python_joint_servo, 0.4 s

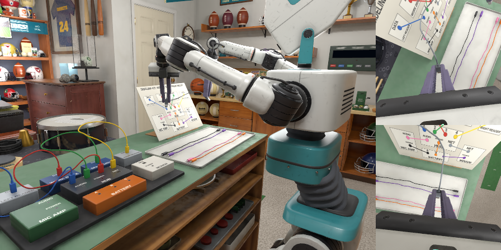R joints 114 20 -97 52 -75 99 23, 603 -184 227, 11 2 -99, 16 -99 -1, 14. L joints 116 17 -104 53 -61 81 -18, 629 86 224, 21 -27 -94, -80 -60 -1, 14. Torso joints 336. Base. Camera -199 888 380, 64 -73 -23, -75 -66 1
right.servo_j([1.997, 0.356, -1.697, 0.916, -1.306, 1.727, 0.404])
right.gripper.move(0.014)
left.servo_j([2.024, 0.290, -1.820, 0.927, -1.060, 1.412, -0.311])
left.gripper.move(0.014)
torso.move(0.336)
base.move(0.000, 0.000, 0.000)

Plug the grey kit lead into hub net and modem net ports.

right.servo_j([1.999, 0.355, -1.698, 0.921, -1.308, 1.725, 0.409])
right.gripper.move(0.000)
left.servo_j([2.026, 0.296, -1.819, 0.930, -1.059, 1.413, -0.313])
left.gripper.move(0.000)
base.move(-0.014, 0.000, 0.113)
